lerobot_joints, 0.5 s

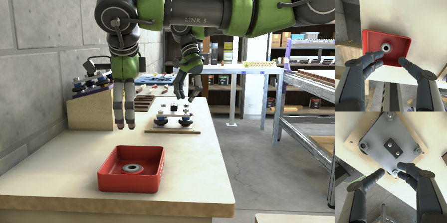R joints -12 25 62 24 -110 37, 571 -69 96, 15 4 -99, 91 -39 13, 27, tips 0 -23 145, 12 22 147, -12 21 146. L joints 25 19 75 40 -94 90, 563 366 125, 0 0 -100, 38 -93 0, 32, tips 0 25 145, 12 -25 146, -12 -25 147. Torso joints 829. Base. Camera 259 896 291, 36 -90 -24, -93 -37 0
{"right_j1.pos": -12.4, "right_j2.pos": 24.6, "right_j3.pos": 61.8, "right_j4.pos": 23.6, "right_j5.pos": -109.9, "right_j6.pos": 36.5, "right_grip.pos": 22, "right_thumb_x.pos": 0.0, "right_thumb_y.pos": -22.7, "right_thumb_z.pos": 145.4, "right_index_x.pos": 11.5, "right_index_y.pos": 21.7, "right_index_z.pos": 147.1, "right_middle_x.pos": -11.5, "right_middle_y.pos": 21.4, "right_middle_z.pos": 146.5, "left_j1.pos": 25.0, "left_j2.pos": 18.5, "left_j3.pos": 74.9, "left_j4.pos": 40.3, "left_j5.pos": -94.4, "left_j6.pos": 89.8, "left_grip.pos": 26, "left_thumb_x.pos": 0.0, "left_thumb_y.pos": 24.8, "left_thumb_z.pos": 144.9, "left_index_x.pos": 11.5, "left_index_y.pos": -24.5, "left_index_z.pos": 146.5, "left_middle_x.pos": -11.5, "left_middle_y.pos": -24.8, "left_middle_z.pos": 146.5, "t1.pos": 829.1, "forward.pos": 0.0, "left.pos": 0.0, "turn_left.pos": 0.0}

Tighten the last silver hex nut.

{"right_j1.pos": -23.4, "right_j2.pos": 24.9, "right_j3.pos": 62.0, "right_j4.pos": -16.1, "right_j5.pos": -112.4, "right_j6.pos": -23.6, "right_grip.pos": 21, "right_thumb_x.pos": 0.0, "right_thumb_y.pos": -22.4, "right_thumb_z.pos": 145.3, "right_index_x.pos": 11.5, "right_index_y.pos": 22.0, "right_index_z.pos": 147.5, "right_middle_x.pos": -11.5, "right_middle_y.pos": 21.2, "right_middle_z.pos": 146.5, "left_j1.pos": 25.0, "left_j2.pos": 18.6, "left_j3.pos": 74.7, "left_j4.pos": 40.3, "left_j5.pos": -94.3, "left_j6.pos": 89.8, "left_grip.pos": 26, "left_thumb_x.pos": 0.0, "left_thumb_y.pos": 24.9, "left_thumb_z.pos": 144.9, "left_index_x.pos": 11.5, "left_index_y.pos": -25.0, "left_index_z.pos": 146.4, "left_middle_x.pos": -11.5, "left_middle_y.pos": -24.6, "left_middle_z.pos": 146.5, "t1.pos": 829.1, "forward.pos": 0.0, "left.pos": 0.0, "turn_left.pos": 0.0}
